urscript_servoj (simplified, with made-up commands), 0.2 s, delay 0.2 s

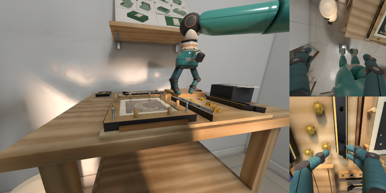R joints 87 88 -47 109 96 -95 -36, 483 -332 861, 0 0 -100, 17 98 0, 43, tips 0 -31 145, 12 29 147, -12 29 146. L joints 149 83 -76 120 -50 104 -15, 359 192 1070, 0 0 -100, 0 -100 0, 126, tips 0 75 145, 12 -74 147, -12 -74 147. Torso joints 353. Base. Camera 178 -35 926, 91 -36 -22, -37 -93 0
right: servoj([1.5143, 1.5395, -0.8289, 1.9094, 1.6785, -1.6513, -0.6232])
right: rq_move(168)
right: set_thumb([0.000, -0.031, 0.145])
right: set_index([0.012, 0.029, 0.147])
right: set_middle([-0.012, 0.029, 0.146])
left: servoj([2.6035, 1.4518, -1.3264, 2.0938, -0.8722, 1.8070, -0.2668])
left: rq_move(0)
left: set_thumb([0.000, 0.075, 0.145])
left: set_index([0.012, -0.074, 0.147])
left: set_middle([-0.012, -0.074, 0.147])
set_torso([0.353])
set_base([0.000, 0.000, 0.0000])

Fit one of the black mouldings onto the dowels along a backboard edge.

right: servoj([1.5105, 1.5412, -0.8221, 1.9798, 1.6848, -1.6467, -0.5639])
right: set_index([0.012, 0.030, 0.147])
